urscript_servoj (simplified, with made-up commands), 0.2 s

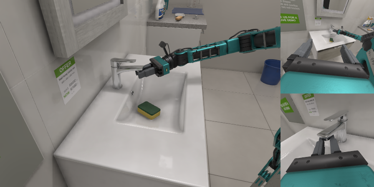R joints -49 51 43 88 -18 18 -100, 371 -650 899, 97 -15 -17, -16 -99 0, 22. L joints 48 26 -2 141 -88 86 12, 312 64 1191, 26 -93 -26, -96 -28 1, 94. Torso joints 168. Camera 729 -57 1275, -43 -70 -57, -85 52 0
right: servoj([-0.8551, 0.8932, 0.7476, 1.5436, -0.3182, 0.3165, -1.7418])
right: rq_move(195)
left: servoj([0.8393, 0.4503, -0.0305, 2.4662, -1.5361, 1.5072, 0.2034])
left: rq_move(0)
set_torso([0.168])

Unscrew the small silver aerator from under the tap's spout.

right: servoj([-0.8626, 0.8807, 0.7512, 1.5767, -0.3209, 0.2676, -1.7390])
right: rq_move(255)
left: servoj([0.8378, 0.4512, -0.0270, 2.4671, -1.5335, 1.5076, 0.2027])
